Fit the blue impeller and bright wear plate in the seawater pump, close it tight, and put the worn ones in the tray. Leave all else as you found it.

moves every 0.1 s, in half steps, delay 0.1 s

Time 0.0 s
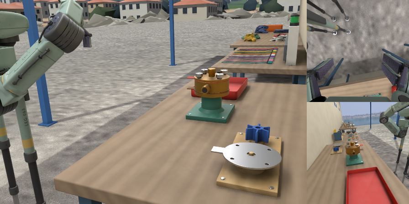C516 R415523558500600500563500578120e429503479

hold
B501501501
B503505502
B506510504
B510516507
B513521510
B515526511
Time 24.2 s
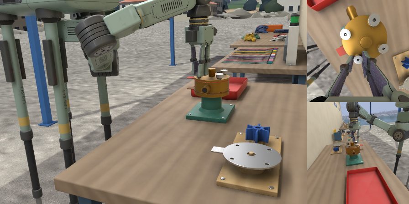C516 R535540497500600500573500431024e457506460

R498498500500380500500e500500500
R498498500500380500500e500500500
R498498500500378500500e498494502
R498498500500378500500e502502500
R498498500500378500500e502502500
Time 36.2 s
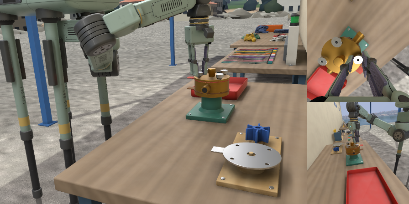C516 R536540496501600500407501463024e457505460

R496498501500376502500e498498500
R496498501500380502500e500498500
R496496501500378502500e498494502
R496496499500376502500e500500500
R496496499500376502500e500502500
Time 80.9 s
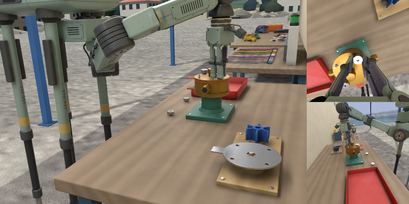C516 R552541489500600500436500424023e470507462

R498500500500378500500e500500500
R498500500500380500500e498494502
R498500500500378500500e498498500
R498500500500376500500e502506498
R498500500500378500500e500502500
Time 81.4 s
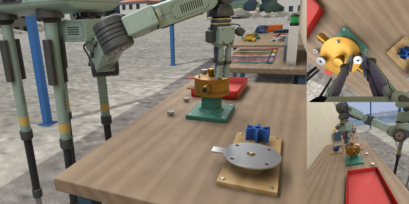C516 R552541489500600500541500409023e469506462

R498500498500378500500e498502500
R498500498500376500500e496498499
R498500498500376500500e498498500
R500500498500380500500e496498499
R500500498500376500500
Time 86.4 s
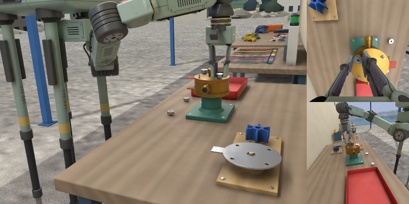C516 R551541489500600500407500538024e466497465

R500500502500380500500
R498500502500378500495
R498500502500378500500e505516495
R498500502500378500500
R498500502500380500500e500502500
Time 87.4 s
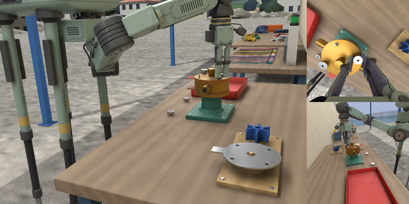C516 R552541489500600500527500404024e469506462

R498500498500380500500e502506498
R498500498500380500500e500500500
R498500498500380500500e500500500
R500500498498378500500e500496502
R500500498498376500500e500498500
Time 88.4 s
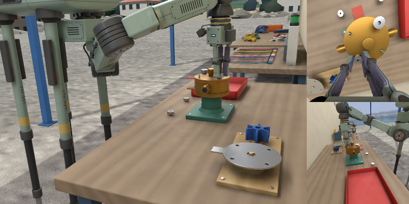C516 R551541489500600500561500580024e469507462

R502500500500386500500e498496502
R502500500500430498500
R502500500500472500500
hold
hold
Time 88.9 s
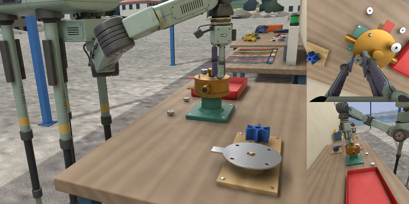C516 R551541489499600500499500600024e470507462

R500500500500512498510
R502500500500530498500
R500500500500568500500
R500500500500602500500
R500498500500618500500
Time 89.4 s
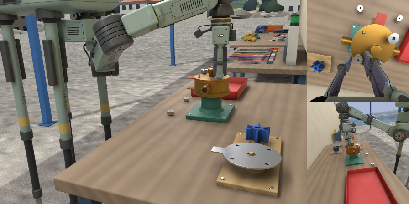C516 R551541489500600500533500595034e469505462

R500500502500622500500e484454516
R500500500500622500500e490472511
R498500500500620500500e495488505
R500500500500622500500e500504498
R500498500500622500500e500502498
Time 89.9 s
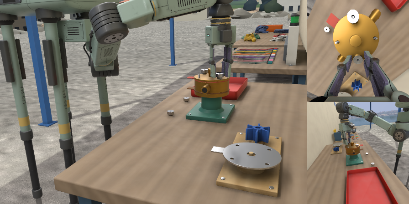C516 R551541489500600500599500512034e466498465

R500500500500620500500e500504498
R500500500500622500500e498496502
R500500500500622500500e498496502
R500500500500620500500e500502498
R500500500500620500500e500502500
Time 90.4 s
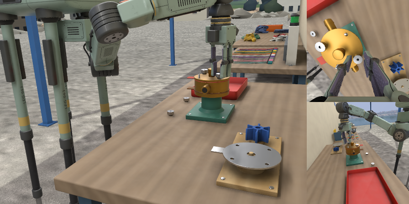C516 R551540489500600500555500416034e466497465

R500500500500622500500e502506498
R500500500500622500500e498496502
R500500500500622500500e500500500
R500500500500624500500e500496502
R500500500500622500500e502504498
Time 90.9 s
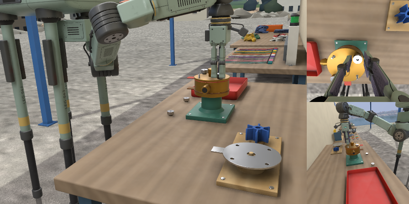C516 R551540489500600500440500420034e466498465

R500500500500622500500e502502498
R500502500500622500500e500500500
R500500500500622500500e500496502
R500500500500622500500e500496502
R500500500500624500500e500496502
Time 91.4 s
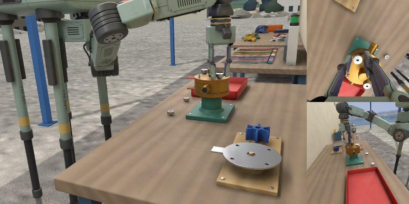C516 R551540489500600500400500508034e466498465

R500500500500614500500e500500500
R500500500500572500500
R500500500500526500500
hold
hold
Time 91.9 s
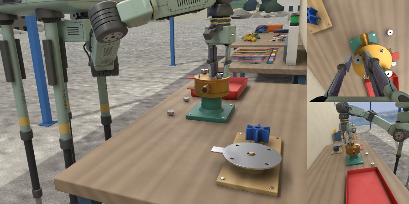C516 R551540489500600500427500568034e466497465

R500500500500488500486
R500500500500470500500
R500500502500434500500
R500500500500400500500
R500500502500382500500
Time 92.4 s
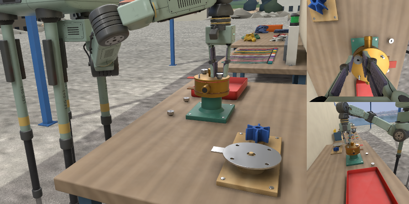C516 R551540489500600500408500539025e466499464

R500500502500376502500e520544487
R498500502500376502495e511524493
R498500502500376500500e505512497
R498500500500376500500e496494501
R498500500500378500500
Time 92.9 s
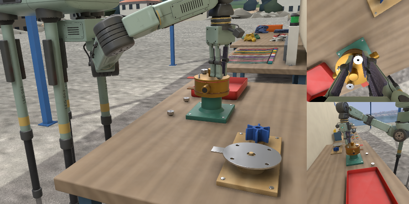C516 R552540489500600500432500427024e469506462

R498500500500378500500e500504498
R498500500500378500500e500498500
R498500500500376500500e498496502
R498500498500378500500e500496502
R498500498498380500500e500498500
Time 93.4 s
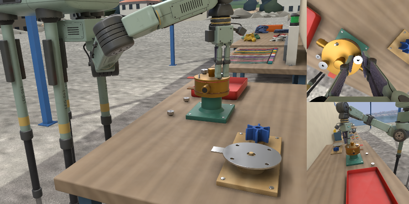C516 R551540489500600500527500404024e469506462

R498500498498380500500e500498500
R500500498500376500500e504506499
R500498498500380500500e500500500
R500498498500378500500e502502500
R500498498498380500500e500494502
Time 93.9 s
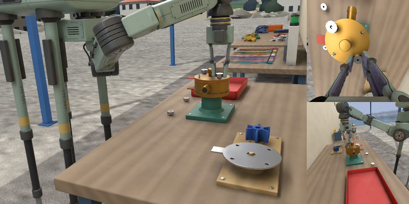C516 R551540489500600500598500481024e469506462

R500498498498376500500e502500500
R500498498500378500500e498494502
R502498500500380500500
R502498500500378500500e498500500
R502498500500376500500e500500500
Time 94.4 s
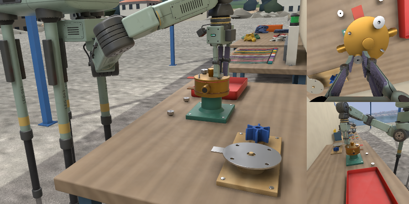C516 R551540489500600500550500586024e470507462

R500498500500386500500
R500498500500428500500
R500498500500474500500
hold
hold
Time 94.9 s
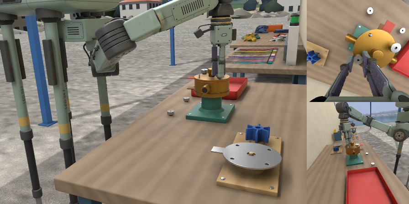C516 R551540489500600500498500600024e471509461

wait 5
R500498502500510500510
R500498502500528500500
R500498500500566500500
R500498500500600500500
R500500500500618500500
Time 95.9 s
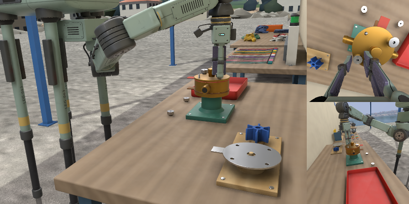C516 R551540489500600500522500598034e470507462

R500500500500622500500e482456514
R500500500500622500500
R500498500500620500500e491482507
R500500500500620500500
R500500498500622500500e498500500
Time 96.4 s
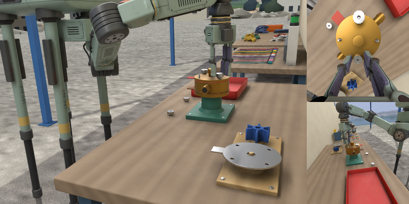C516 R551540489500600500597500525034e467498465

R498500500500622500500e498500500
R500502500500622500500e500506498
R500500500500622500500e500504498
R500500500500622500500e500502498
R500500500500620500500e500496502
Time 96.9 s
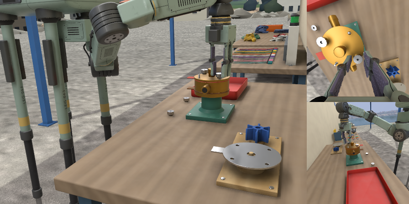C516 R551540489500600500556500417034e466498465

R500500500500620500500e500496502
R500500500500622500500e502504498
R500500500500622500500e500498500
R500500500500620500500e502502500
R500498500500620500500e502500500
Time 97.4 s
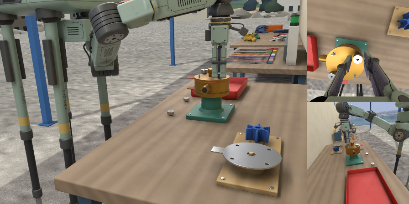C516 R551540489500600500451500413034e466497465

R500500500500624500500e502504498
R500500500500622500500e500494502
R500500500500622500500e500498502
R500500500500622500500e502502500
R500500500500620500500e500500500
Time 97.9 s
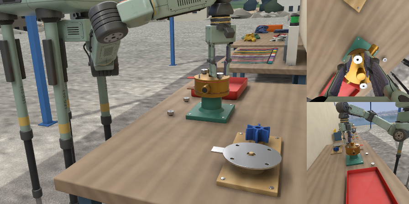C516 R551540489500600500400500496034e466497465

R500500500500614500500
R500500500500572500500
R500500500500526500500
hold
hold
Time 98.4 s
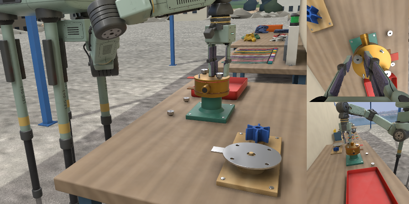C516 R551540489500600500425500566034e465495466

hold
hold
hold
R500502500
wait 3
R500500500500490500486
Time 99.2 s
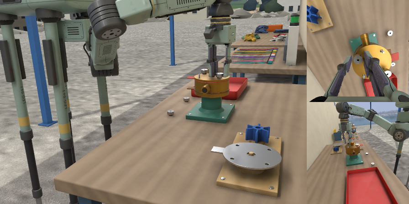C516 R551540489500600500425500566034e465495466

R500500500500472500500
R500500500500434500500
R500500500500400500500
R500500502500384500500e518544484
R500500500500380500500
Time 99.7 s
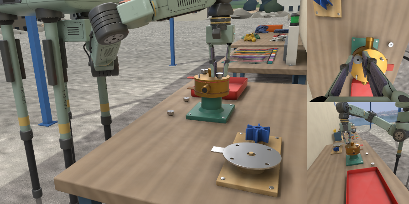C516 R551540489500600500404500527024e466499464

R500500500500378500495
R500500500500380500500e507512497
R500500500500380500500
R498500500500378500500e498498500
R498500500500380500500e500498500
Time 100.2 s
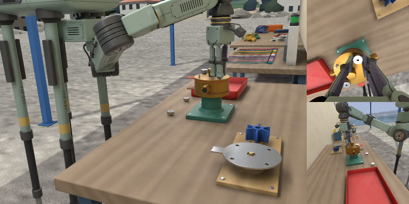C516 R551540489500600500433500426024e470507462

R498500500500380500500e498498500
R498500500500380500500e500502500
R498500500500378500500e498496502
R498500500500380500500e500498500
R498500500500382500500e498496500
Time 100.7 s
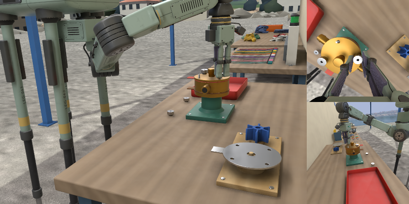C516 R552540489500600500537500407024e469506462

R498500500500378500500e500500500
R498500500500380500500e500506498
R498500498500378500500e500502500
R498500498500378500500e498500500
R500500498500378500500e498494502
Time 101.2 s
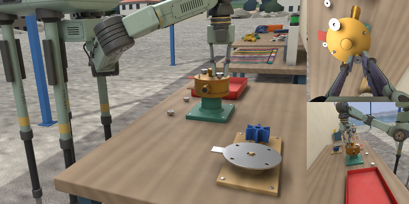C516 R551540489500600500600500491024e470506462

R500500498500376500500e498500500
R500500498500376498500e498498500
R500500498500378500500
R500500498500380500500e498500500
R500500500500388498500
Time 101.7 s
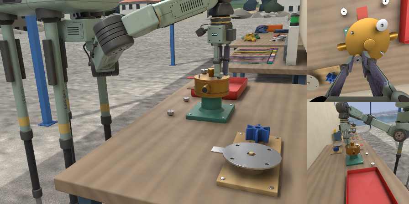C516 R551540489500600500552500586024e470507462

R500500500500430498500e500504498
R500500500500472500500
hold
hold
R500500500500510500510
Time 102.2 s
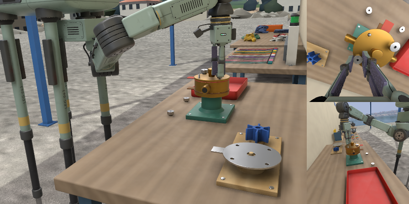C516 R551540489500600500500500600024e470507462

R500500500500528500500
R500500500500564500500
R500500500500600500500
R500500500500618500500
R500500500500620500500
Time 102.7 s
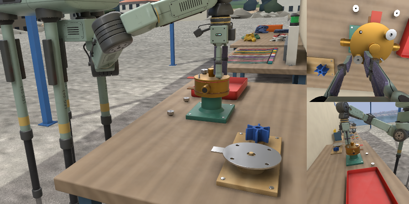C516 R551540489500600500544500590034e468503463

R500500500500622500500e491476509
R500500500500620500500e493484507
R500500500500620500500e498496502
R500498500500620498500e498496502
R500500500500622498500e500504498
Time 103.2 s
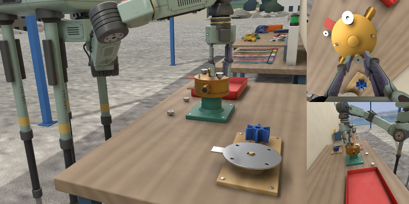C516 R551540489500600500600500501034e466497465

R500500500500622500500e500502500
R502500500502620500500e502504498
R500500500500620500500e500496502
R500502500500622500500e498498500
R500500500500622500500e500504498
